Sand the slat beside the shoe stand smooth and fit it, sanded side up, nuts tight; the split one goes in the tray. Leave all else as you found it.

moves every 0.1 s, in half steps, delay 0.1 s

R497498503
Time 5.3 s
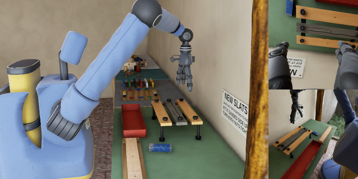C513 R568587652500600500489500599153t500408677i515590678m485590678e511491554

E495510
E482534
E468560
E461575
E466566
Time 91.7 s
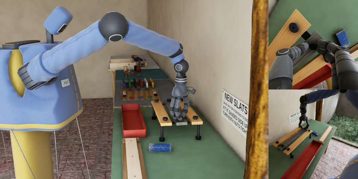C513 R559625633500600500424500435029t500474677i515524678m485524678e477504568

R499494506500592500500e507522495
R498498502500594502500
R498500502500594502500
R500500500498592500500e508530489
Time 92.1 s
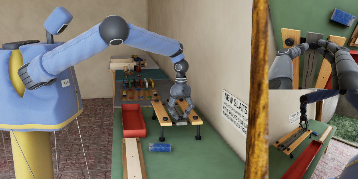C513 R559625633500600500400500495029t500474677i515524678m485524678e478508566

R500496500498592500500
R498496502500592500500e504508499
R498498502500590500500e501498504
R496496503500590500500
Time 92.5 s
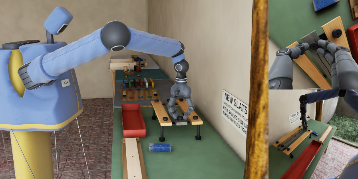C513 R559625633500600500418500558029t500474677i515524678m485524678e478512564

R498496502500592502500e505520493
R498498502500592502500e503500504
R498498502500590500500e503496506
R497496505498590500500
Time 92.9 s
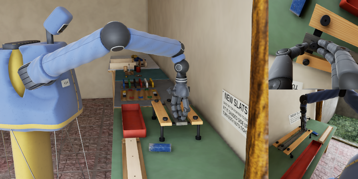C513 R559625633499600501470499595029t500474677i515524678m485524678e478512564

R498496502500588500500e504508499
R498500500500588500500e501496504
R498498502500588500500
R496496503500590500500e505522493
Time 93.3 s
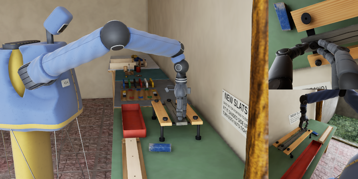C513 R559625633500600500533500594029t500474677i515524678m485524678e478512564

R498498502500590502500e503514495
R498498502500588502500e502506500
R497498505500588500500t500502500i500499500m500499500e499490506
R494498503500590500500t500505500i500495500m500496500e500498502
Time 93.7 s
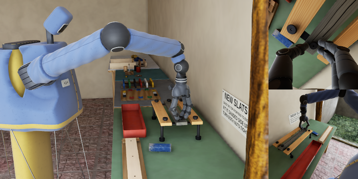C513 R559625633500600501583500556029t500474677i515524678m485524678e478514563

R496498503500592500500t500505500
R498500502500566500500t500505500i500495500m500496500
R498500502500530500500t500500499i500495500m500496500
Ri500499500m500496500
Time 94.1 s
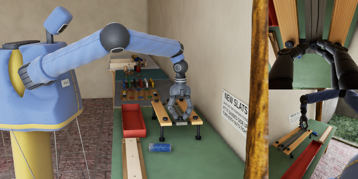C513 R558625633500600501600500500021t500477677i515520678m485521678e478515562

Ri500501500m500496501
Rm500496501
R498498502500474500500t500503499i500497499m500499499e497466519
R498498502500438500500t500508498i500492498m500496498e492446527
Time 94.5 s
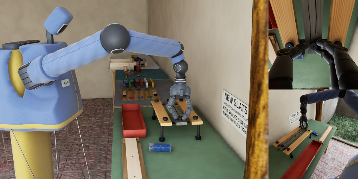C513 R558626633500600501600500498021t500476676i515520678m485517679e479515562

R499494504500414498500t500509498
R498496502500406498500t500509497i500493498m500495498
R498496502500406500500t500510496i500492497m500493497
R500496502500408500500t500511496i500491497m500492497
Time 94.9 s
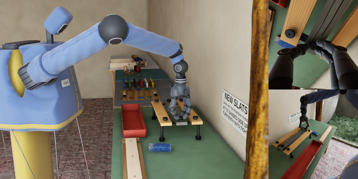C513 R558626633500600500583499555017t500478676i515518678m485517678e477506566

R501496504500410500500t500512495i500489496m500491496
R498496502500408498500
R499496504500406498500t500513495i500489496e499476520
R498496502500406500500m500491497
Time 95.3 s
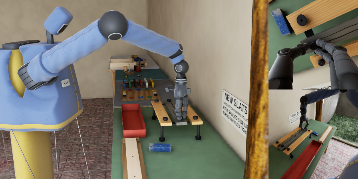C513 R559626633500600501532499595016t500479676i515518678m485516677e476502569

R499496504500406500500e498472527
R499496504500406500500
R499496504500408498500
R498496502500408498500e498474527
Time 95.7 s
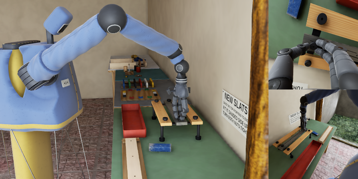C513 R559626633499600500466499594016t500478676i515518678m485516677e475496574

R498496502500406498500
R499496504500406500500e499472533
R499496504500408500500
R499498504500408498500e497474535
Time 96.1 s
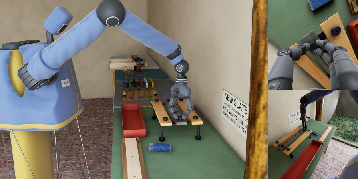C513 R559625633499600500415499552016t500479676i515518678m485516677e474489580

R496496503500406498500
R496496503500406500500
R498498502500408500500e497476537
R498498502500408500500
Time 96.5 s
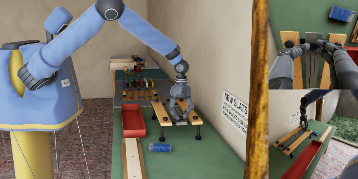C513 R559626633499600500401499488016t500479676i515518678m485516677e472483587

R496498503500406498500
R496498503502406498500
R496498503502408500500e501490520
R498498502500406500500e503500510
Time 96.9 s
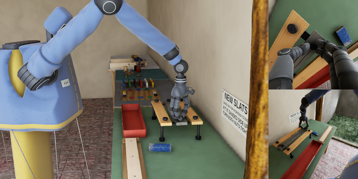C513 R559625633500600500430500429016t500478676i515518678m485515677e471477594

R498498502500406500500e504504501
R496498503500406498500e504506497
R498498502500406500500e503506495
R498498502500406500500t500512496m500492497e505508495
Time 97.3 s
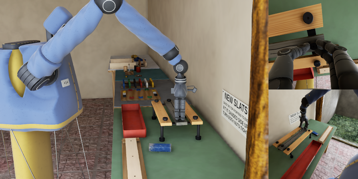C513 R558625633500600499489500401016t500479676i515518678m485516677e470476595

R498498502500406500500t500506498i500495498m500496498e505506495
R498498502502408500500t500499500i500501500m500501500e503506495
R498498502502430500500t500498500i500502500m500502500e505510491
R498498502500466500500t500497500i500502500m500502500e506516485
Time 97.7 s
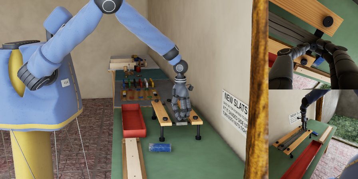C513 R558625633500600500553500415018t500478676i515519678m485517677e470476595

Rt500497500i500503500m500503500
Rt500497500
R499496504t500499500i500502500m500502500
Rt500501500
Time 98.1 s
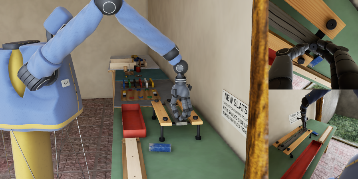C513 R558626633500600500559500419025t500474676i515522678m485520677e470477593

hold
R498496502500524500500e511532462
R500494500500562500500e520572414
R500496498500588500500e529606389
